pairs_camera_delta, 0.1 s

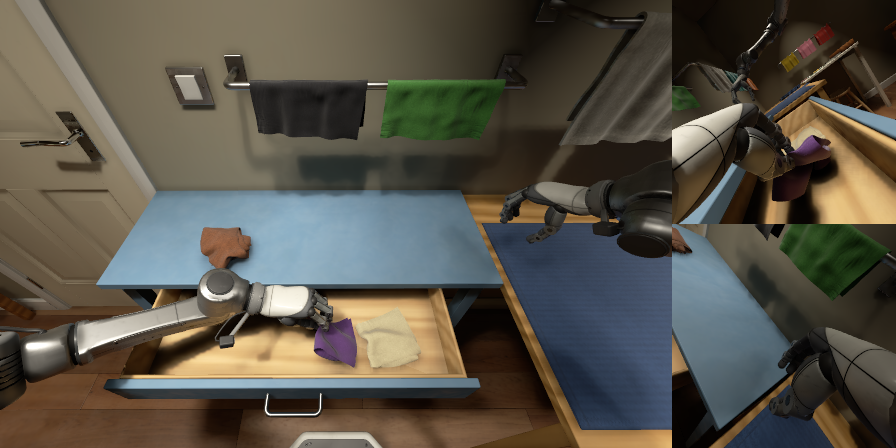R 404 7 621, -5 61 79, -47 -72 52, 47, tips 13 19 134, 25 82 136, 7 83 135, -11 83 131. L -34 227 636, 52 58 63, -85 36 38, 1, tips 17 -42 134, 25 -59 136, 6 -59 135, -11 -53 132. Base. Head 0 47. Camera 1413, 0 -68 -73

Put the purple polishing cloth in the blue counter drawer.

R: position x=+0 y=+0 z=+0 grip=-1 thumb thumb_x=+0 thumb_y=+0 thumb_z=+0 index index_x=+0 index_y=+0 index_z=+0 middle middle_x=+0 middle_y=+0 middle_z=+0 ring ring_x=+0 ring_y=+0 ring_z=+0 | L: position x=-9 y=+4 z=+4 rotation rx=+0.1 ry=-0.1 rz=+0.0 grip=-1 thumb thumb_x=+1 thumb_y=-9 thumb_z=-3 index index_x=-2 index_y=+7 index_z=-2 middle middle_x=+0 middle_y=+3 middle_z=-2 ring ring_x=+0 ring_y=+0 ring_z=+0 | base forward=+0 left=+0 turn_left=+0.0 | head pan=-0.1 tilt=+0.0
